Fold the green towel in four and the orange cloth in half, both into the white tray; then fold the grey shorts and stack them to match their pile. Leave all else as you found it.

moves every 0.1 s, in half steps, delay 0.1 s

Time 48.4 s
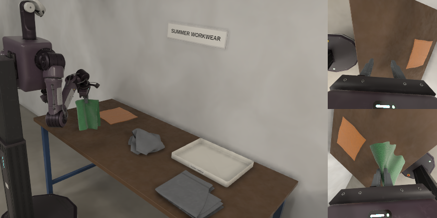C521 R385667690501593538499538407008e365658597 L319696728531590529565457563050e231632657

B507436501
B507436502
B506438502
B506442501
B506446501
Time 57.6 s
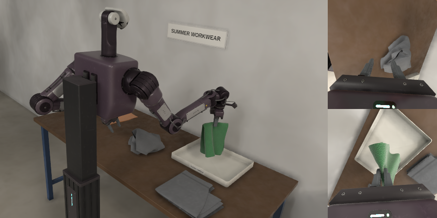C521 R592668633500598519498519402008e520641575 L437696655530590530563457565050e354631579

R531498504
R517496501
hold
R496498498498500499500
hold
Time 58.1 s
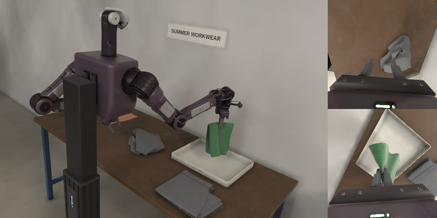C521 R596668634501598518498518402008e523638576 L437696655530590530563457565050e353631579

hold
hold
hold
hold
hold
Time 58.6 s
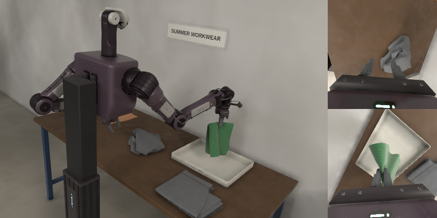C521 R596668634501598518498518402008e523638576 L437696655530590530563457565050e353631579

hold
hold
R498498499497500501500
hold
hold
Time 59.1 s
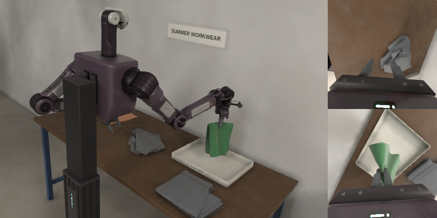C521 R596668634500599517498517402008e523637577 L437696655530590530563457565050e353631579

hold
hold
hold
hold
hold
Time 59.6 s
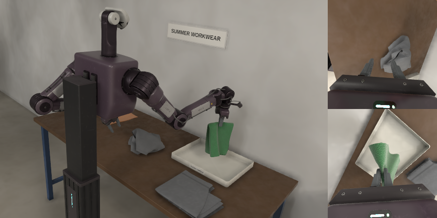C521 R596668634500598517498517402008e523637577 L437696655530590530563457565050e353631579

hold
hold
hold
hold
hold
hold
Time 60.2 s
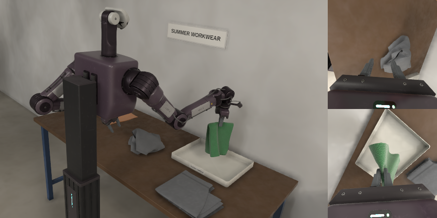C521 R596668634500598517498517402008e523637577 L437696655530590530563457565050e353631579

R508498502501504498500
R520498505503506497500
R532498506503510497500
R541498510505512498500
R548498511508514497500e523472508
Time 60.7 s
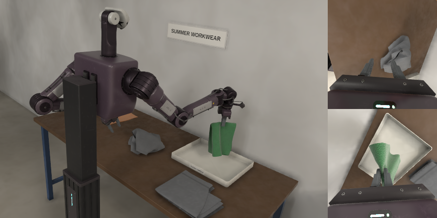C521 R602668635502598520493520402008e525635578 L437696655530590530563457565050e353631579

R550498510509518495500e523476502
R549496509511518496500e522472501
R545496508511518496500
R541496506509518495500
R538498504509518495500
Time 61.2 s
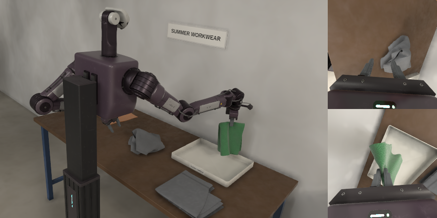C521 R616668638509596527480528406008e532627579 L437696655530590530563457565050e353631579

R536498503510518493500
R532498502510518493500
R529496500511518496500
R527496499511516496500
R525498498511516496500
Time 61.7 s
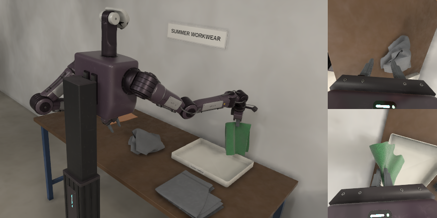C521 R626668639518593533466537414008e535623580 L437696655530590530563457565050e353631579

R522498499511518496500
R519498498509518495500
R514498498509518495500
R512500497511518496500
R512498499511518494500
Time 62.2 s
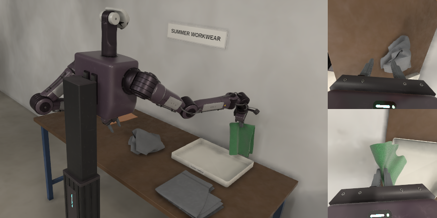C521 R632669639527589538455546423008e535622579 L437696655530590530563457565050e353631579

R510498498511516494500
R505500498511516496500
R503500497511518496500
R502502496509518495500
R496516494505512498500
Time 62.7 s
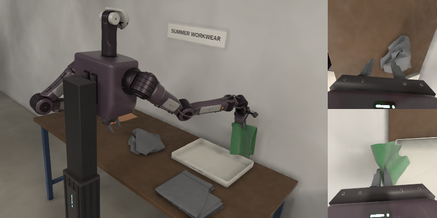C521 R635669639537584541446555436008e532626580 L437696655530590530563457565050e353631579

R491530491502506501500
R486544487
R485548484499502502500
R482548481
R479546479499502502500
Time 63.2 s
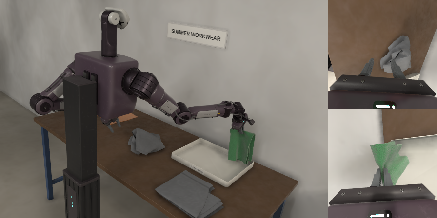C521 R633680636538584540443555438008e529631579 L437696655530590530563457565050e353631579

R475544477
R474540475499500502500
R473538472499500502500
R471538471
R470538469499502502500
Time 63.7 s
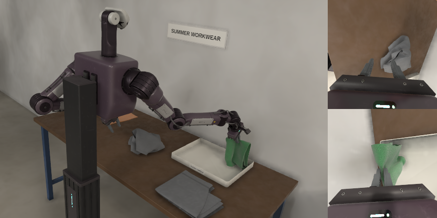C521 R625693628536585539443553438008e520640576 L437696655530590530563457565050e353631579

R471536467
R470536469498500504500e478524481
R470536469
R470534469
R470536469499502502500
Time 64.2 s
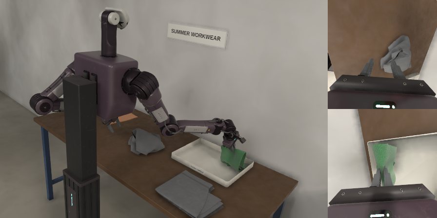C521 R619703621535586538442552437008e514646572 L437696655530590530563457565050e354631579

R470536470
R470536470
R472536470497500501500
R472536470
R470536469
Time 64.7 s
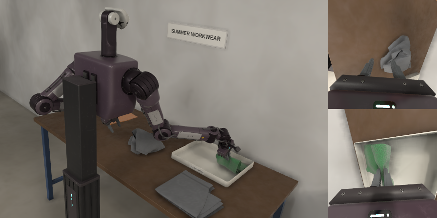C521 R611713613534586537442550436008e506651569 L437696655530590530563457565050e354631579

R470536469
R470536469
R470534469499502502500
R471532471
R475530473
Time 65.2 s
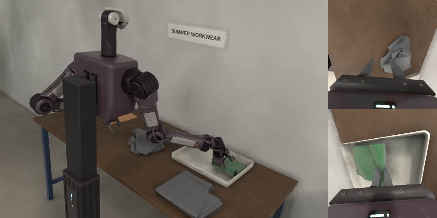C521 R603724604534587536441550436008e499654567 L437696655530590530563457565050e354631579

R481524478
R485516484
R491508491
hold
R498500499499500502500
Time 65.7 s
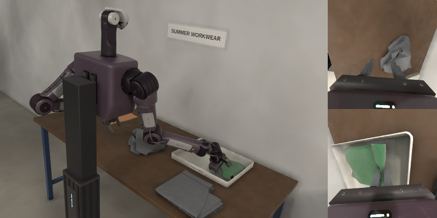C521 R599729600534587536441550437008e495655565 L437696655530590530563457565050e354631579

R498498499
hold
hold
R496498498500500500522
hold
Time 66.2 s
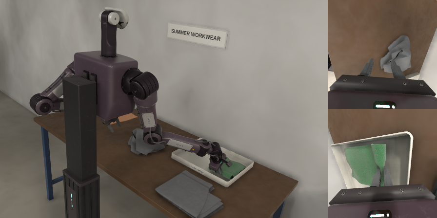C521 R599729600534587536441549436008e495655565 L437696655530590530563457565050e354631579

hold
hold
hold
hold
hold
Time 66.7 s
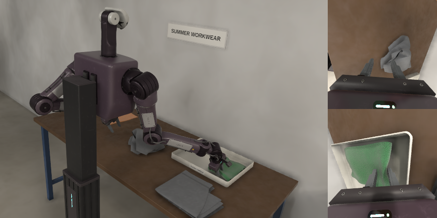C521 R599729600534587536441549436030e495655565 L437696655530590530563457565050e354631579

R497494497
R495490496
R495492496
hold
hold
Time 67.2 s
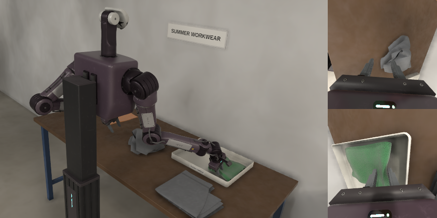C521 R599727599534587536441549436030e494656565 L437696655530590530563457565050e354631579

hold
hold
hold
R497496501
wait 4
R498496499
R494484493
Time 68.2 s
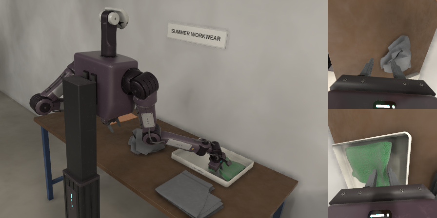C521 R599727600534587536441549436030e494656565 L437696655530590530563457565050e354631579

R489470486
R481454478e472508485
R474442475500500500503e467512471
R463436470497500503500e467512467
R461440471493500506500e472510465
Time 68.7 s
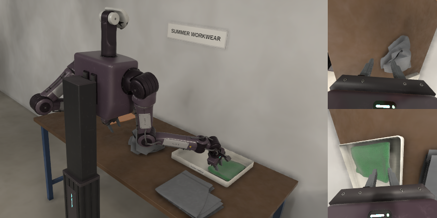C521 R594716595534587536441549436030e488657562 L437696655530590530563457565050e354631579

R473464481496500505500e490508469
R492488494498500504503e506506472
Re513506471
R499498497500500500503e512504470
R477476487497500503500e494502480
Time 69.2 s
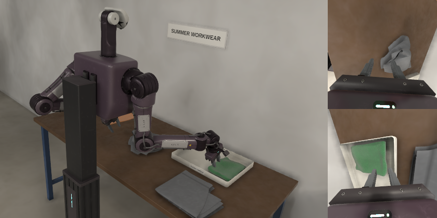C521 R590709592531589532439545435033e486660551 L437696655530590530563457565050e354631579

R455454477495500506500e474500499
R464464483e482500501
R485486493e505502489
Re518504480
R500500500499500502504e516502481
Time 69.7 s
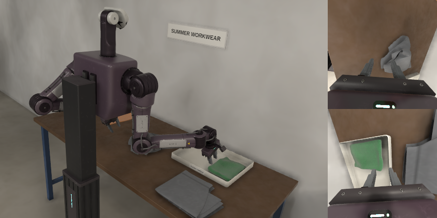C521 R583703589529591530438542434036e483660550 L437696655530590530563457565050e354631579

R480482486497500503500e496500505
R455460473495500506500e476496537
R459464479496500505500e486494535
R482482492e508498510
Re523500493
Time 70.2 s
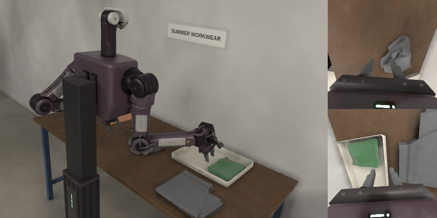C521 R577697585526593527437538432040e482660552 L437696655530590530563457565050e354631579

Re526500488
Re525500483
Re528500478
Re530500470
Re531498461
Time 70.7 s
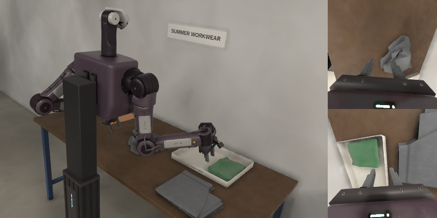C521 R577697585526593527437538432040e490660545 L437696655530590530563457565050e354631579

Re533496453
Re534494445
Re538490438
Re539484434
Re539478434
